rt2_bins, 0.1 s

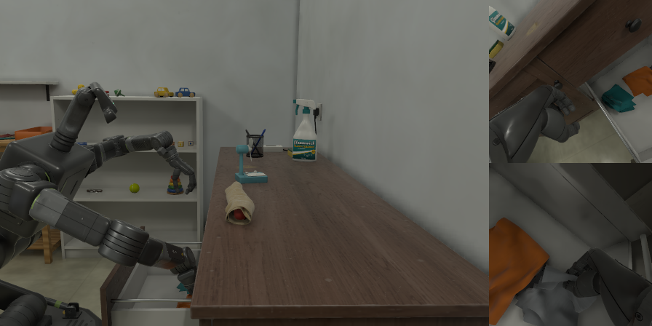R 616 -62 370, -19 0 -98, 98 0 -19, 0, tips 15 38 125, 22 52 126, 4 53 126, -13 47 122, -28 49 109. L 504 357 692, -10 -1 -99, -99 0 10, 22, tips 15 -28 124, 21 -66 125, 4 -66 125, -12 -66 122, -28 -67 110. Base. Camera 706 -1235 1108, 3 98 -18, 100 -3 1

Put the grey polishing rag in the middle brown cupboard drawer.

0 128 128 128 128 128 128 233 128 119 130 128 135 128 128 133 128 128 133 128 128 132 128 128 128 128 128 128 128 196 128 128 128 128 128 128 128 128 128 128 128 128 128 128 128 128 128 128
